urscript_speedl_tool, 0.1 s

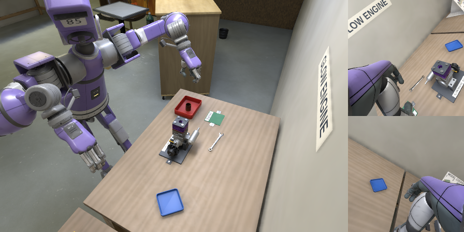R -259 534 396, 0 100 0, 78 0 -62, 69, tips 15 5 125, 21 89 125, 4 89 126, -12 89 122. L 67 524 810, 0 100 0, -64 0 77, 29, tips 16 -16 107, 16 -78 107, 6 -44 74, -10 -40 66. Base. Camera 796, 0 68 74, 100 1 0

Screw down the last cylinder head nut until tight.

halt
